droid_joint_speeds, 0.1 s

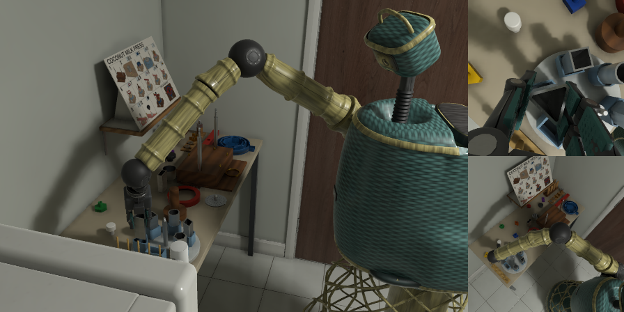R joints 125 -9 31 81 -48 -60 -54, 828 58 139, 12 -32 -94, -94 -34 -1, 38. Torso joints 581. Camera 427 1236 1005, 7 -89 -46, -100 -9 2

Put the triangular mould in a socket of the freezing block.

[-0.07, -0.02, -0.05, 0.02, -0.03, 0.10, 0.04, 0.75, 0.000]
